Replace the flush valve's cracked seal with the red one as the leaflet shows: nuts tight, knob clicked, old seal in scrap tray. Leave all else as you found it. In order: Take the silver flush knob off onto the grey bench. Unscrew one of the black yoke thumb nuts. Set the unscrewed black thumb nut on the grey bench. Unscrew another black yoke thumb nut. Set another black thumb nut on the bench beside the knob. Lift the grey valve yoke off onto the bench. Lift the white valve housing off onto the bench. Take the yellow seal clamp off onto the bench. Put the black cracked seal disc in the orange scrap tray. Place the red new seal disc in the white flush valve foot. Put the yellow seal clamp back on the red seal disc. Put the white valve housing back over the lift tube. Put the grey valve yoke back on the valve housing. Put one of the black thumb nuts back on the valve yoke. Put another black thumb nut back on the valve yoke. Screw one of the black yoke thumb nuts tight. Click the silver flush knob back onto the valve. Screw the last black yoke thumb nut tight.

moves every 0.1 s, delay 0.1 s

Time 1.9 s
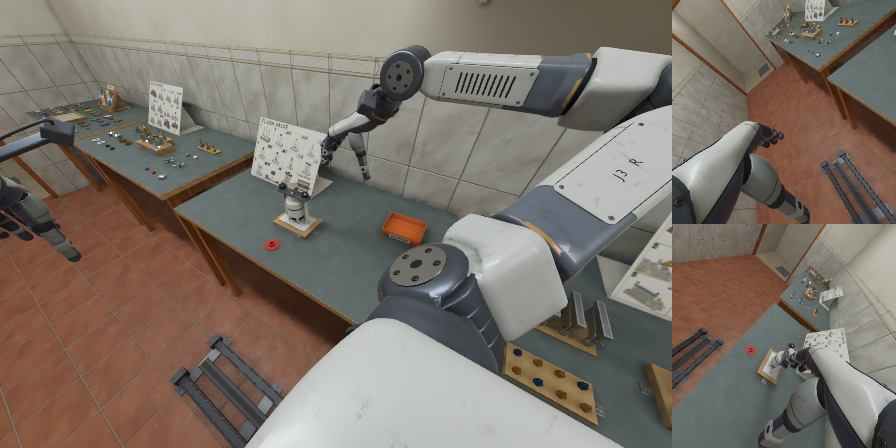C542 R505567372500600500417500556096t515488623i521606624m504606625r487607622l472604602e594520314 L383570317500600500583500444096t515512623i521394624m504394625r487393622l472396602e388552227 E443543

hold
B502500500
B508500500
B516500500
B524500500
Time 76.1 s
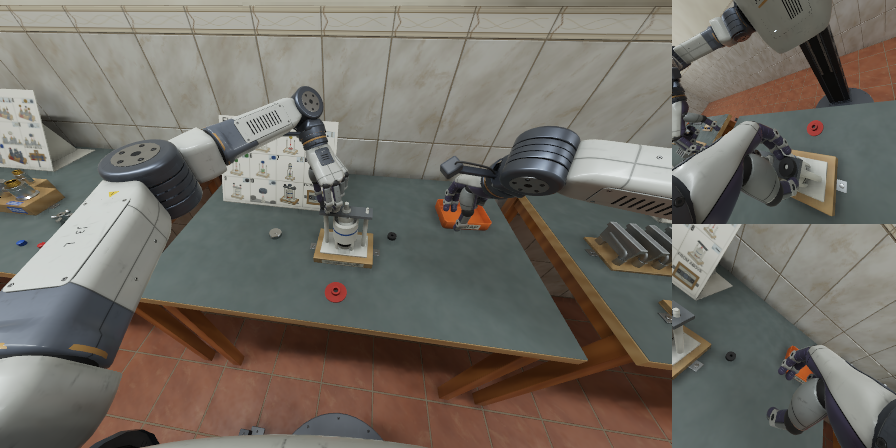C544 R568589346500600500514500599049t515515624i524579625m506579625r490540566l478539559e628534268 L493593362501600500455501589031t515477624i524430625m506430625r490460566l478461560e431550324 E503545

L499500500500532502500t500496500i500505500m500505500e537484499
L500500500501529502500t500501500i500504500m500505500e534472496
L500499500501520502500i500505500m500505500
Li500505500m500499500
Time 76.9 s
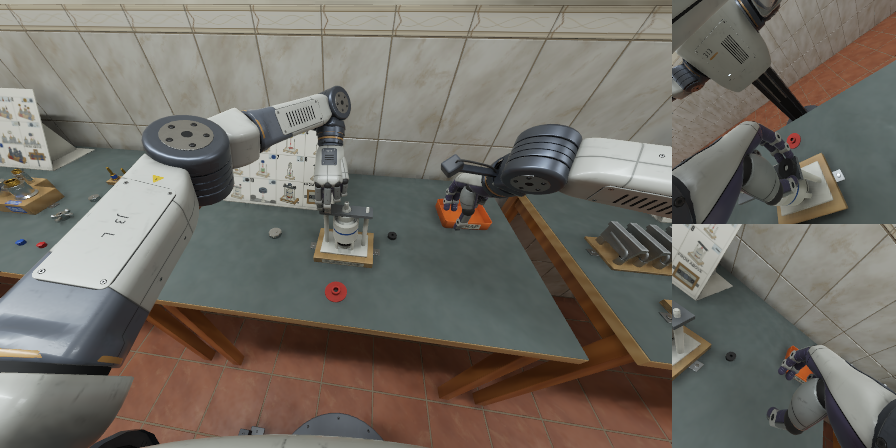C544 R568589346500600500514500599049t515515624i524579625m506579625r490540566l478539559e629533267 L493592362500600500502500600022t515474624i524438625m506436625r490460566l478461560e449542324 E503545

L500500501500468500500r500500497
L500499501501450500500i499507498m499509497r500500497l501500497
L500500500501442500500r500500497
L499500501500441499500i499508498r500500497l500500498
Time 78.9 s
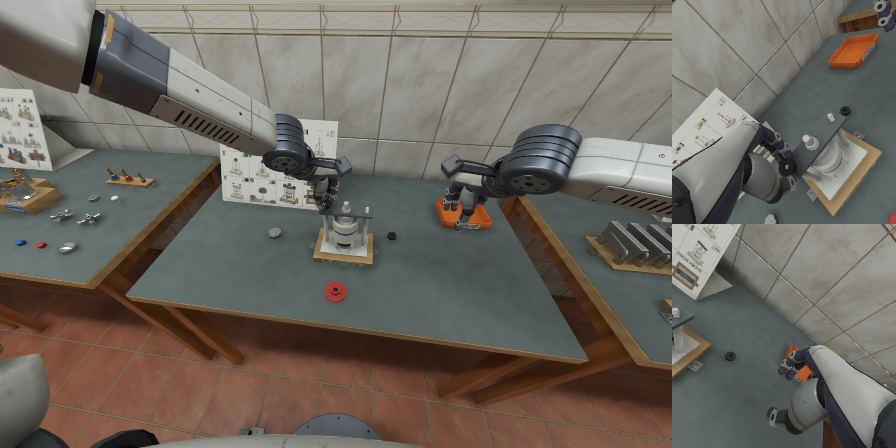C544 R568589346500600500514500599049t515515624i524579625m506579625r490540566l478539559e628533267 L493592362500600500459500409020t516472624i524437626m506436626r490457556l478458551e428496299 E503545

L498501499500458501500t499489497i499508497e511510512
L498501499500447500500e512521521
L498501499500442500500e515531528
L499500499500441501500e517540532
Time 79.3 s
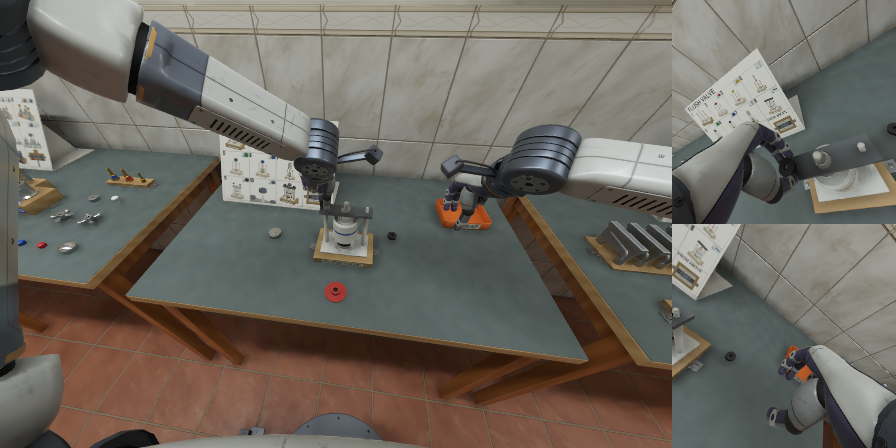C544 R568589346500600500514500599049t515515624i524579625m506579625r490540566l478539559e628533267 L493592362501600500521500402020t516472624i524437625m506436626r490457556l478458551e434499303 E503545

L499500499500441501500e520546533
L498501498500441501500t498488497i499506498
L498501498499442501500
L500500498499442501500t499491498i499503499m500505498
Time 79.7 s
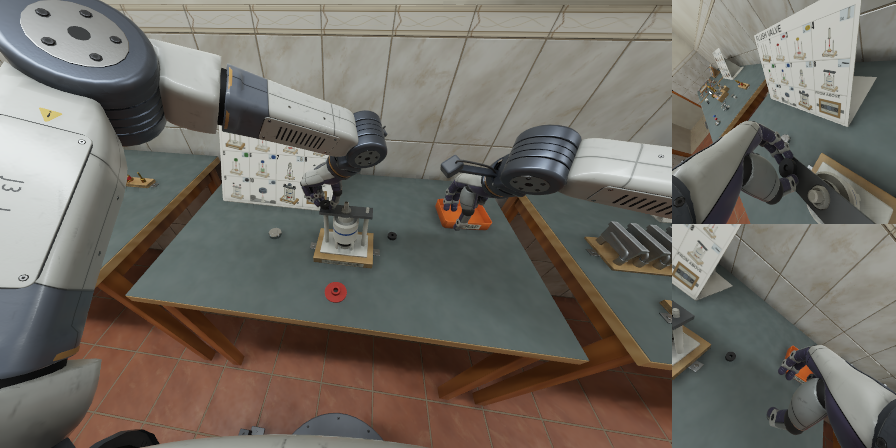C544 R568589346500600500514500599049t515515624i524579625m506579625r490540566l478539559e628533267 L492592362501600501587500451021t516474624i524438625m506438625r490457556l478458551e442515314 E503545

L500500498500442500500t500497500i500501500m500501500e529530511
L500500498500456500500t501501500i500498500m500498500e513536513
L500501499500497500500t501503500i500496500m500496500
L499501500500536500500t501506500i500493500m500492500r500500501l500500501
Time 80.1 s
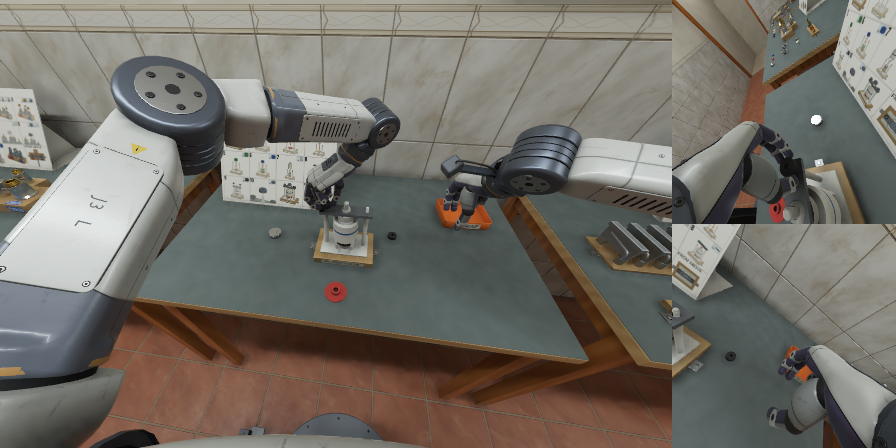C544 R568589346500600500514500599049t515515624i524579625m506579625r490540566l478539559e628533267 L492592362500600500599500516024t515475624i524436625m506436625r490457556l478458551e453526319 E503545

L500499500500556500500t500505500i500493500r500501504l500502504
L500499500500559500500t499501500r500503505l500501503
L500500500500558500500r500502506l500501504e459486493
L500500500500557500500r500501503
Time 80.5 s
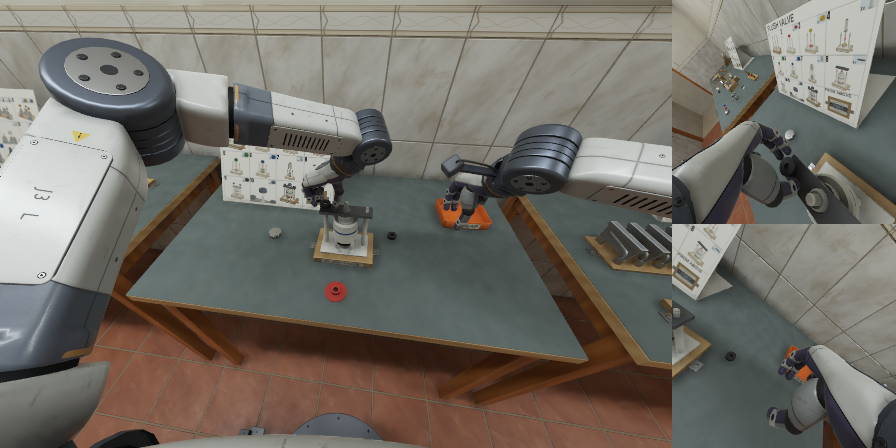C544 R568589346500600500514500599049t515515624i524579625m506579625r490540566l478539559e628533268 L492592362500600500582500443035t516479624i524429625m506429626r490460560l478459554e441523319 E503545

L500499500500558500500r500500502e450495490
L500499500500558499500r500500502l501502503
L500499500500558499500e446508487
L499500500500556499500r500500502l501501503
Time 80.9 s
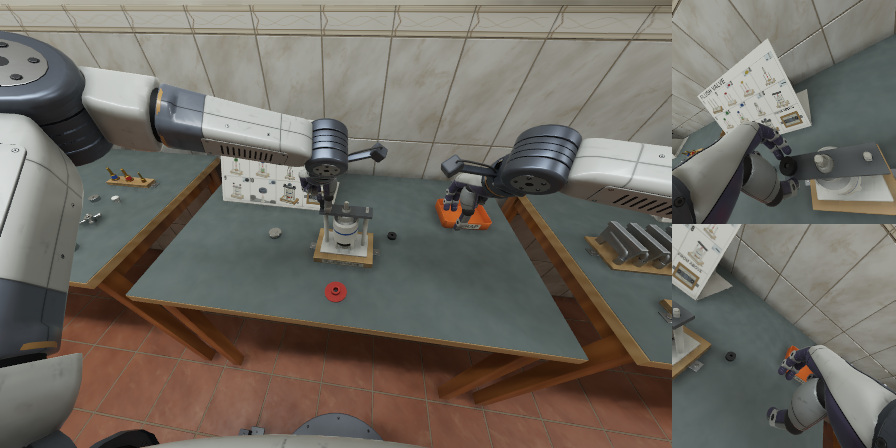C544 R568589346500600500514500599049t515515624i524579625m506579625r490540566l478539559e628533268 L492592362499600500514500401034t515478624i524429625m506428626r490460564l478461557e422521315 E503545

L499500500500552499500r500500502e459515488
L500500501500547499500
L500500501500543499500
L500500502500541499500
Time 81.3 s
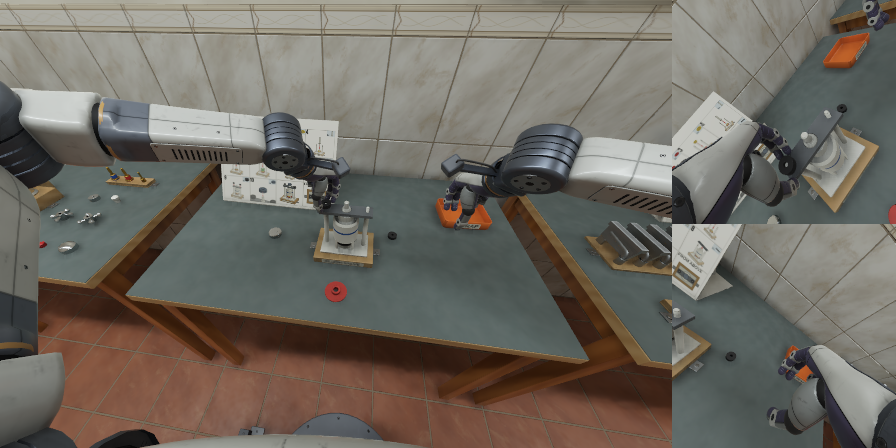C544 R568588346500600500514500599049t515515624i524579625m506579625r490540566l478539559e629533267 L493592362499600500444500417034t515478624i524429625m506428626r490460566l479461559e405526311 E503545

L499501502499539499500e489521501
L499501501499539499500
L500500501500540499500e502525508
L500500500500542500500
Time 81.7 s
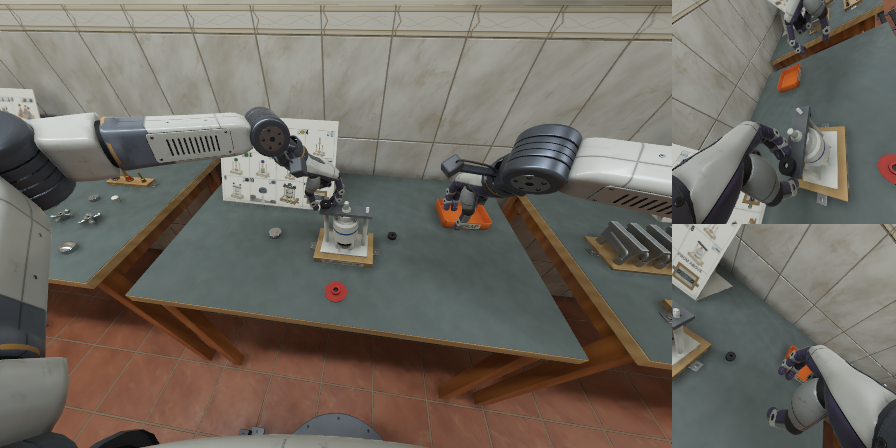C544 R568589346500600500514500599049t515515624i524579625m506579625r490540566l478539559e629533267 L492592362500600500408500460034t515478624i524429625m506428626r490460566l479461559e400535311 E503545

L500500501500546500500
L500501500500552500500e532523520
L501501501500556500500
L501500500500558500500
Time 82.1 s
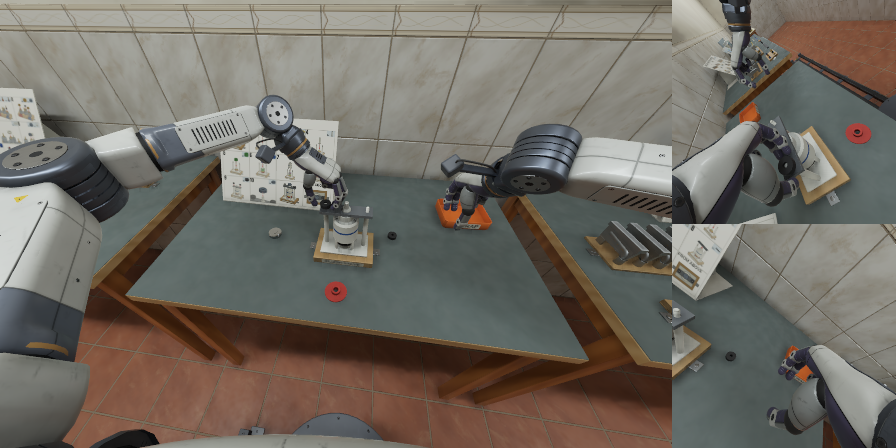C544 R568589346500600500514500599049t515515624i524579625m506579625r490540566l478539559e629533267 L492592362500600500404500527034t515478624i524429625m506428626r490460566l479461559e407546317 E503545

L501501500500559501500e562503518
Re499497500 L500500500500558501500t500498500i500501500m500503500
L500499500500550501500t500495500i500504500m500506500
L500499500500540501500
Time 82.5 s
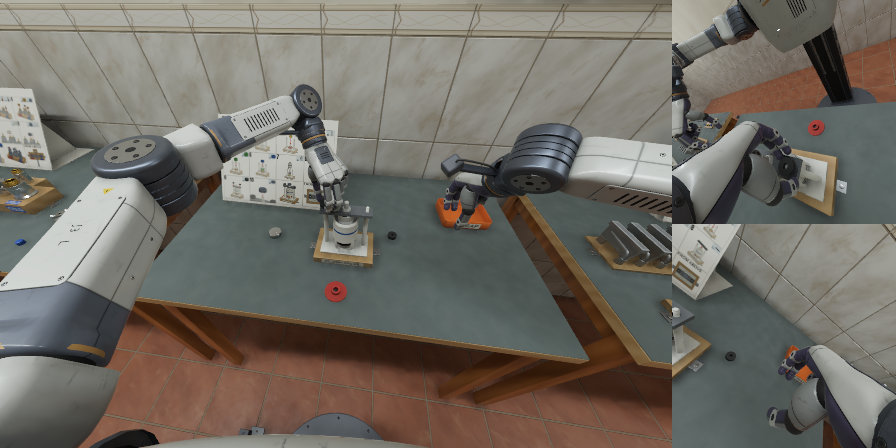C544 R568589346500600500514500599049t515515624i524579625m506579625r490540566l478539559e628533267 L492592362501600500453501588032t515477624i524429625m506430626r490460566l479461559e430548324 E503545

L500501500500533502500t500495500i500504500m500506499e539490500
L500501500501530502500t499500500i500504501m500506500e535476498
L500499500501521502500i500504500m500505500e525476496
Li500505500m500499500
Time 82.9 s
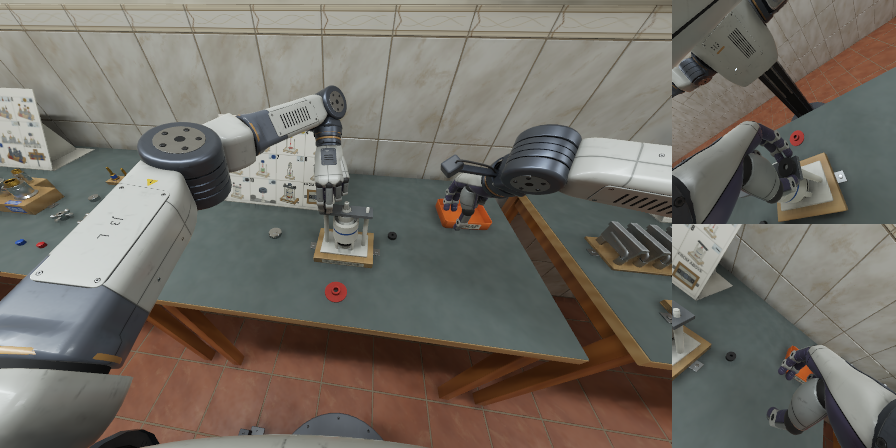C544 R568589346500600500514500599049t515515624i524579625m506579625r490540566l478539559e628533267 L493592362501600499498501600024t516475625i524435626m506437626r490460566l479461559e447544324 E503545

Li500506499
hold
L499500501t500494499i499502499m500504499
L500500501501491500500t501490498i498503499m500507498r500500498l500499498
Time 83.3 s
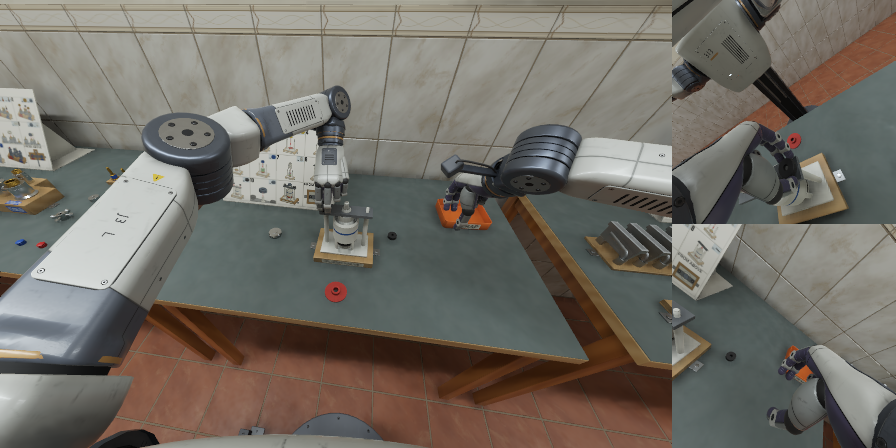C544 R568589346500600500514500599049t515515624i524579625m506579625r490540566l478539559e629533267 L493592362500600499502501600024t515475625i525438626m506435626r490460566l479461559e450541324 E503545

L500500501501470500500t501488497i498505498m500507498r500500497l501500497
L499500501500451500500i499506498r500500497l501500497e452495499
L499500501500443500500r500500497l501499497
L499500501500442500500t501489497i499507498m499508497r500500497l501500497
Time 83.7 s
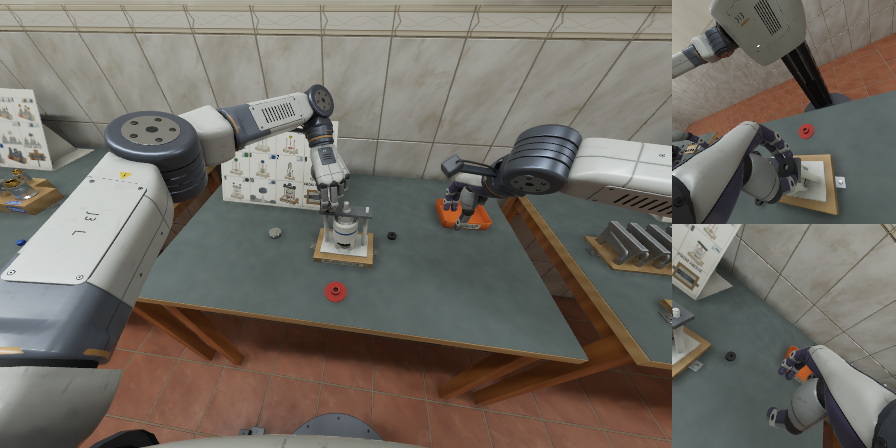C544 R568589346500600500514500599049t515515624i524579625m506579625r490540566l478539559e628533267 L493592362499600500456500590021t514472624i524438625m507436626r490460563l479461556e439540324 E503545

L499500501500441499500t502488497i499508498m499509497r500500497l500500498
L499500501501440499500t502487497r500500497l500500498
L499500501501441499500m500509497r500499497l500499498e452477476
L499500500501444499500
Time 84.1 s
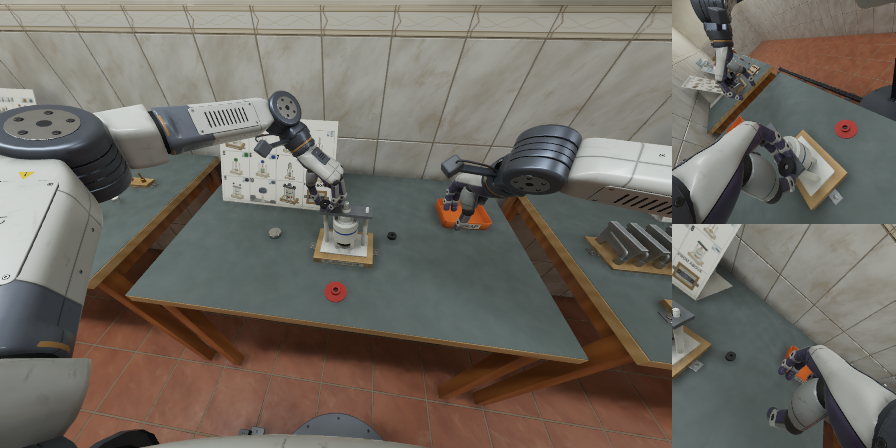C544 R568589346500600500514500599049t515515624i524579625m506579625r490540566l478539559e628533267 L493592362499600500404499527020t514472624i525438625m506436626r490460559l479460553e414537318 E503545

L499500500501448499500l500499499e483458477
L499500500500453499500r499499499l500499499
L498500500500461500500e517446480
L499500500501470500500
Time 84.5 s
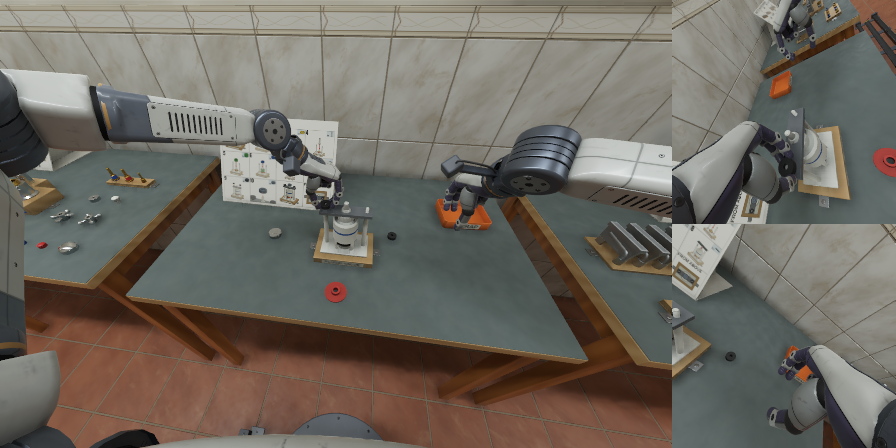C544 R568589346500600500514500599049t515515624i524579625m506579625r490540566l478539559e628533267 L493592362500600499409500458020t514472624i525438625m506436626r490459557l479459552e406521309 E503545

L499500500501476501500t503488497r500499499l500499499
L498500500500477500500
L498500500500477500500e535467486
L498500499500477501500e526479490
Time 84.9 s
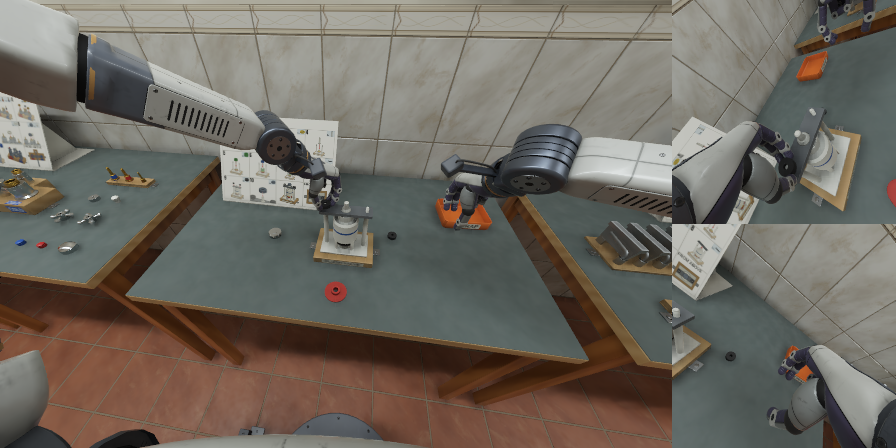C544 R568589346500600500514500599049t515515624i524579625m506579625r490540566l478539559e628533267 L493592362501600500430500429020t514472624i525438625m506436626r490458556l478458551e419502302 E503545

L498501499500475501500e520487494
L498501499500473501500e521489495
L498500499500473501500e520492497
L498500499500471501500e515499501
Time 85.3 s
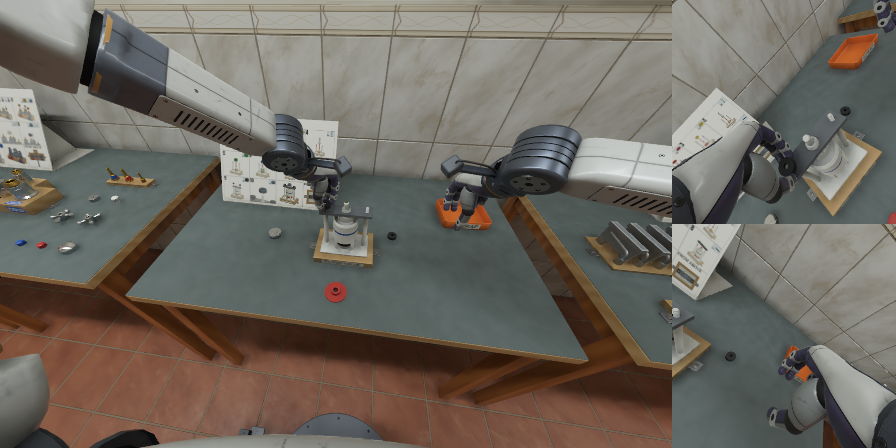C544 R568589346500600500514500599049t515515624i524579625m506579625r490540566l478539559e628533267 L493592362501600500459500409020t514472624i525438626m506436626r490458556l478458551e428496299 E503545

L498501499500460501500e511509510
L499501500500448501500e512520521
L499500500500442501500e515530528
L499500499500441501500e518538532
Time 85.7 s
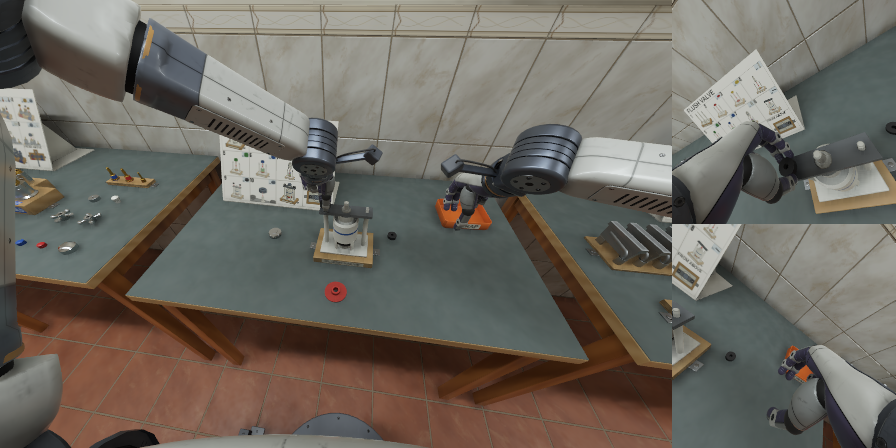C544 R568589346500600500514500599049t515515624i524579625m506579625r490540566l478539559e628533267 L493592362501600500519500402020t515472624i525438626m506437626r490458556l478458551e433499303 E503545

L499500499500441501500e519546533
L499501499500442501500e524545528
L499501499499441501500
L499500499499441501500t501491498i498505498m500506497r500499500
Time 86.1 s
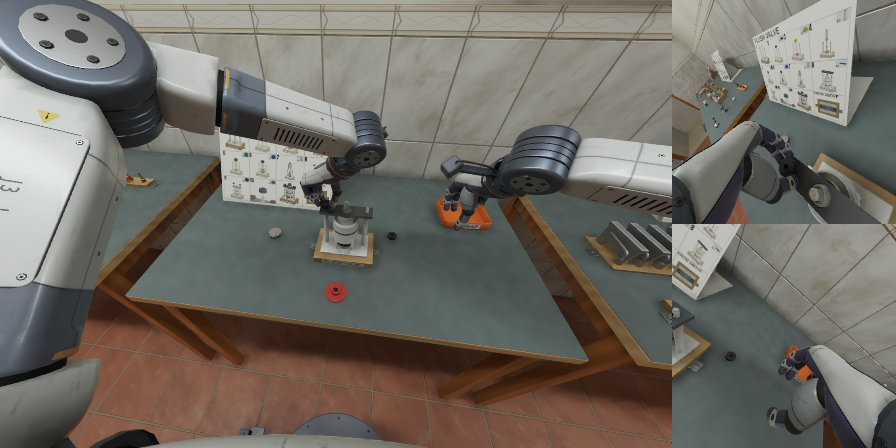C544 R568589346500600500514500599049t515515624i524579625m506579625r490540566l478539559e628533267 L493592362500600501586500449020t515473624i525438625m506437626r490458556l478458551e441515315 E503545

L500500499500442500500t500497500i500501500m500501500r500499500
L500500499500453500500t500501500i500498500m500498500r500501500
L500501499500494500500t500503500i500496500m500496500r500501500
L500501500500534500500t500505500i500493500m500493500
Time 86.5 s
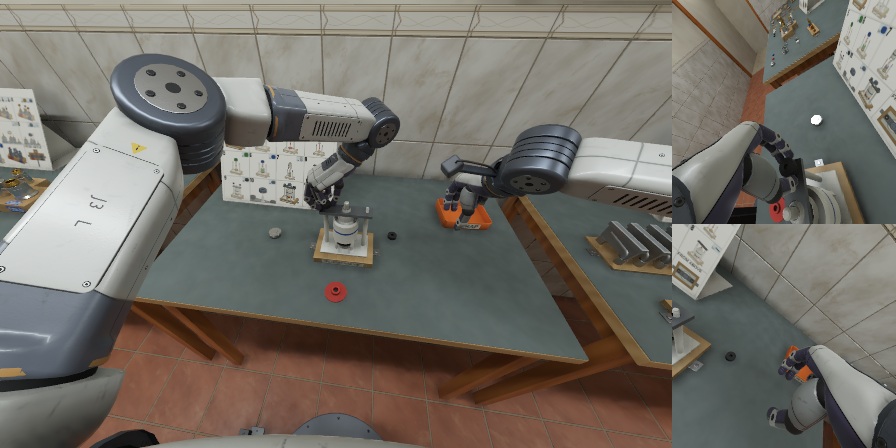C544 R568589346500600500514500599049t515515624i524579625m506579625r490540566l478539559e628533267 L492592362500600500598500517023t515475625i525437626m506436626r490458556l478458551e453526319 E503545

L499499500500555500500t500506500i500491500m500492500r500501502l500501501
L499499499500558500500t500502500i499494500m500495500r500501506l501502505
L500499500500559500500i499498500l500502504
L500500501500558500500l501502506
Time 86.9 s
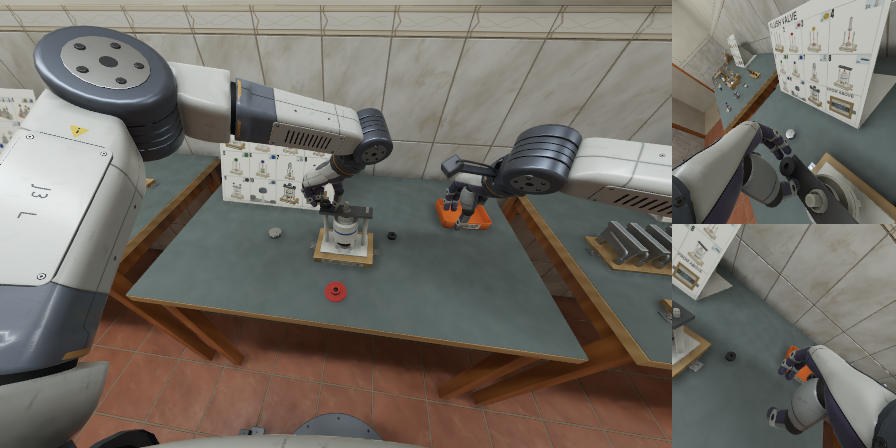C544 R568589346500600500514500599049t515515624i524579625m506579625r490540566l478539559e628533267 L492592362500600500584500445036t515479625i524428625m506428626r490460560l478460554e443521318 E503545

L500500500500558500500t500499500m500501500r500500502e450496491
L500499499500558499500r500500502l501500504
L500499499500558499500r500500502l500500502e446507488
L499500500500556499500r500500502
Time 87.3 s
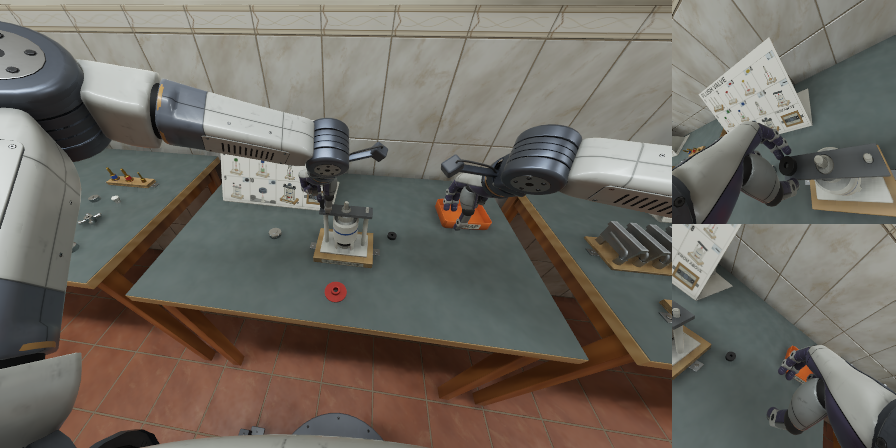C544 R568589346500600500514500599049t515515624i524579625m506579625r490540566l478539559e628533267 L493592362499600499516500401034t515478625i524429626m506429626r490459564l479461559e423519315 E503545

L499501501500552499500r500500502e457516489
L499501501500547499500
L500500501500543499500
L500500502500540499500
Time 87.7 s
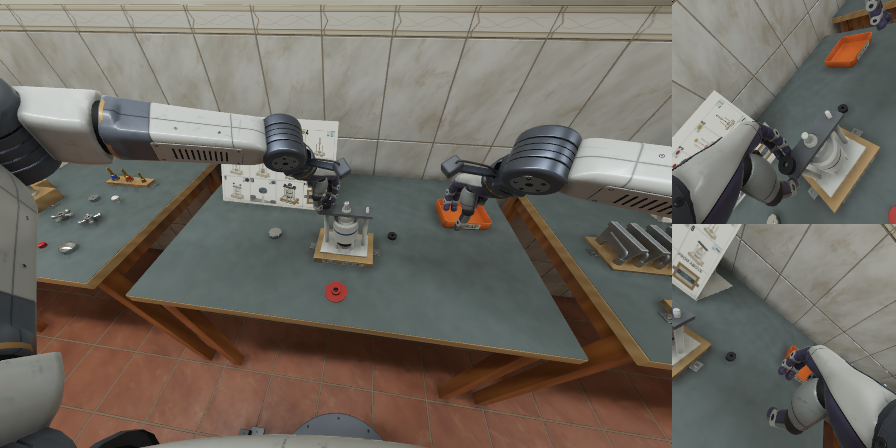C544 R568589346500600500514500599049t515515624i524579625m506579625r490540566l478539559e628533267 L493592362499600500446500416034t515478625i524429626m506429626r490460566l479461560e405525311 E503545

L499500502500538499500e489518500
L499500501499538499500
L500500501499540499500
L500501501500542500500
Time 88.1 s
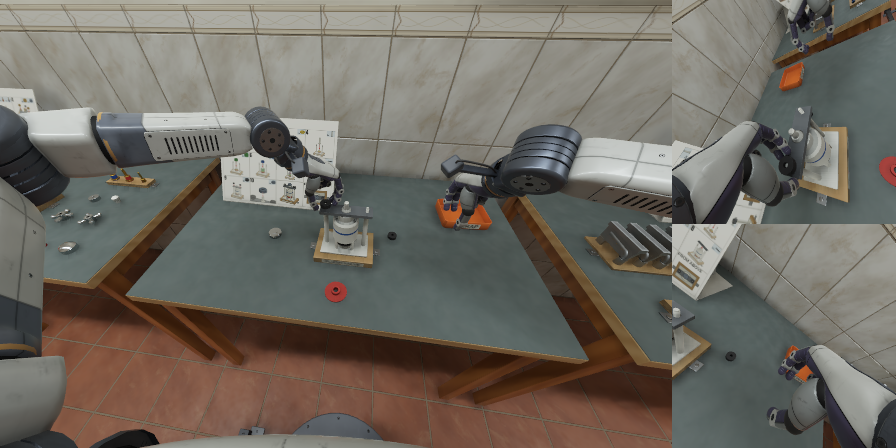C544 R568589346500600500514500599049t515515624i524579625m506579625r490540566l478539559e628533267 L492592362500600500410500457034t515478625i524429626m506429626r490460566l479461560e400533311 E503545

L500501501500545500500e516526514
L500500500500551500500
L501500500500555500500
L501501500500558500500e552512521
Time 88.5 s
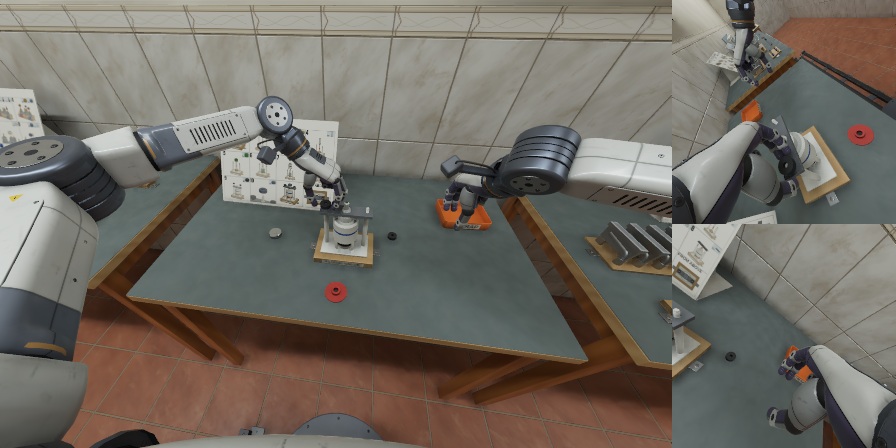C544 R568589346500600500514500599049t515515624i524579625m506579625r490540566l478539559e628533267 L492592362500600500403500523034t515478625i524429626m506429626r490460566l479461560e407545317 E503545

L501501500500558500500
L500500500500558501500
L500500500500553501500t500495500i500506500m500506500e561496509
L501499500500542501500
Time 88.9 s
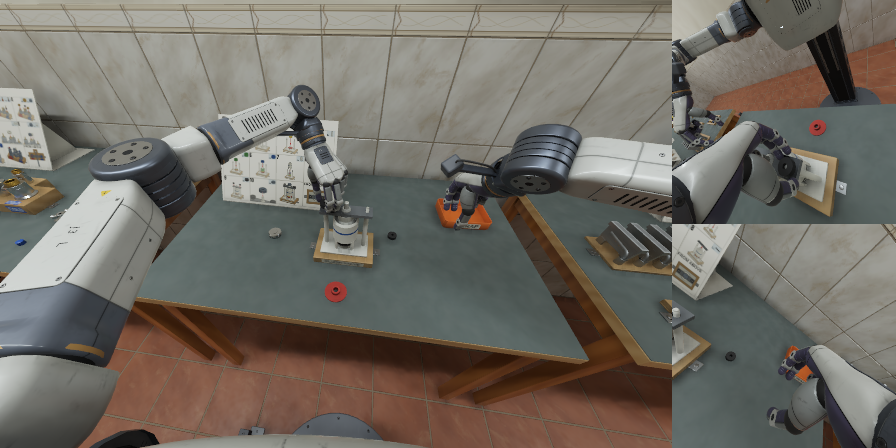C544 R568589346500600500514500599049t515515624i524579625m506579625r490540566l478539559e628533267 L492592362501600500451501587034t515478625i524429626m506429626r490459566l479461560e429549324 E503545

L500499500501533502500t500495500i500506500m500506500e537491501
L499500500501530502500t500500499i500506500m500506500e533478497
L499500501501523502500t500500499i500506500m500506500e528475496
Li500506500m500501500
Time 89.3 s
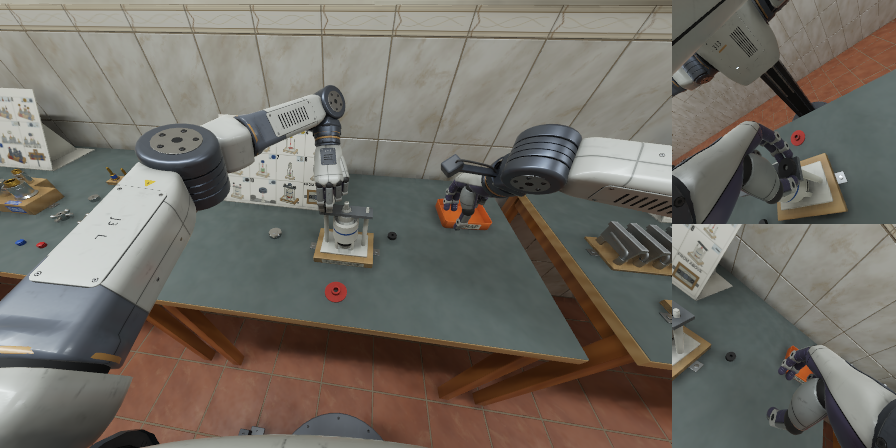C544 R568589346500600500514500599049t515515624i524579625m506579625r490540566l478539559e629533267 L493592362501600499496501600023t515475624i524437626m506436626r490459566l479461560e446545324 E503545

Lt500497500i499502499m500503498
Lt500491499i499504498m500505497r500500499l500500499
L499500501t500487497i499506497m500507497r500500497l501500497
Lt501486496i499508497m499509496
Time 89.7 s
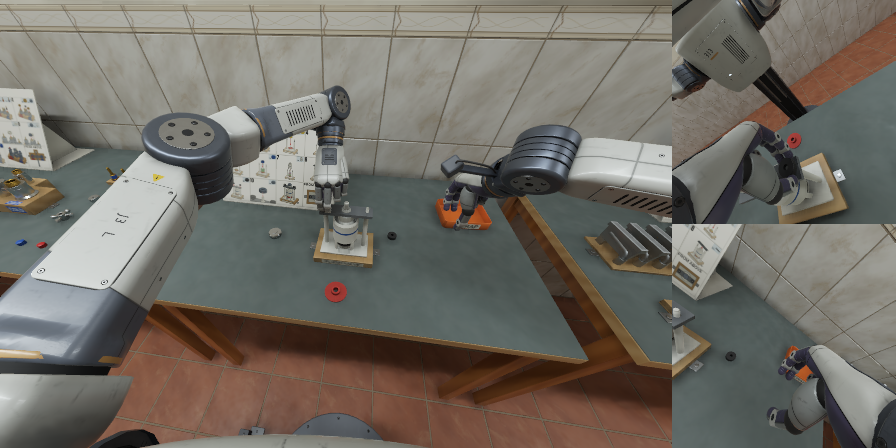C544 R568589346500600500514500599049t515515624i524579625m506579625r490540566l478539559e628533267 L493592362500600500501500600022t515474624i524438626m506437626r490460565l478461559e450541324 E503545

L499500501500495500500t501487497r500500497l501499497
L499500501500475500500t500492498i499506498m500507497r500500497l501499497
L499500500501454500500m500506498e454494500
L499500500501443500500t501490498m500507498r500500497l500500498
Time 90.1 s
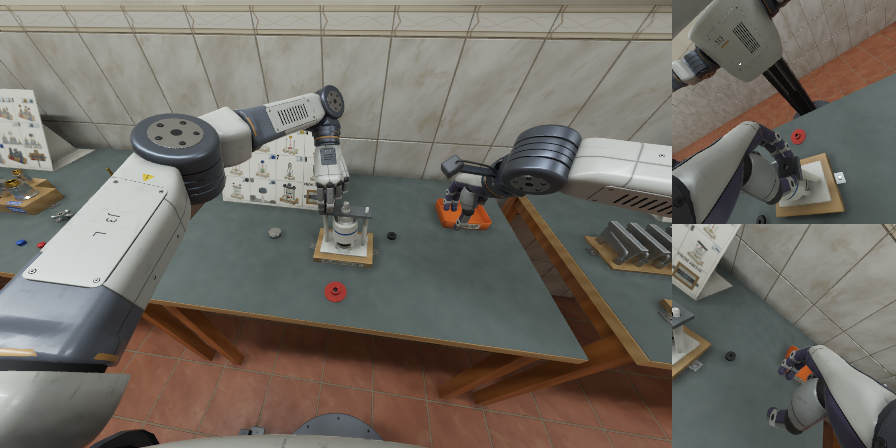C544 R568589346500600500514500599049t515515624i524579625m506579625r490540566l478539559e628533267 L492592362500600500479500598021t515473624i524438625m506437625r490460561l479460555e446541324 E503545

L499499501500441500500t502489497i498507498m500508497l500500498
L499499501500441499500t504487497m500509497r500499497l500500498
L499500501500441499500l500499498
L498500501500441499500t503488497i499508498e450478476
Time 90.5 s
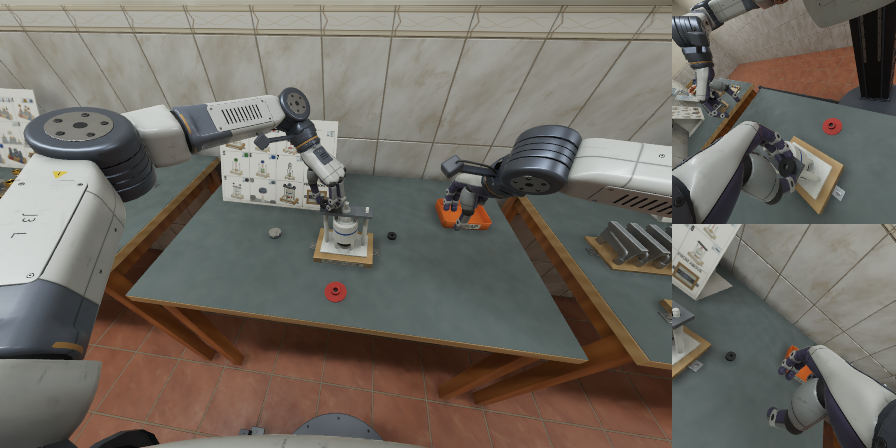C544 R568589346500600500514500599049t515515624i524579625m506579625r490540566l478539559e628533267 L493592362499600500414499551020t515473624i524438625m506437626r491459558l479460553e421538321 E503545

L498499500501441499500r499499499
L498500500501446499500
L499500500501451499500i498509497r499499499l500499499e497451477
L499500499500459500500
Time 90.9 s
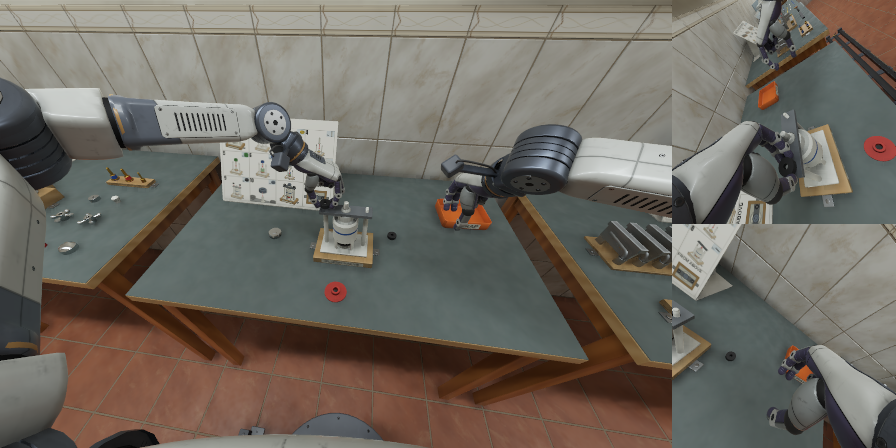C544 R568589346500600500514500599049t515515624i524579625m506579625r490540566l478539559e628533267 L493592362500600500403500475020t515472624i525438626m506437626r490458557l479459552e406527312 E503545

L499500499500468500500e525449482
L499500499500475500500
L498500499500477500500
L498500499500477500500e536465485
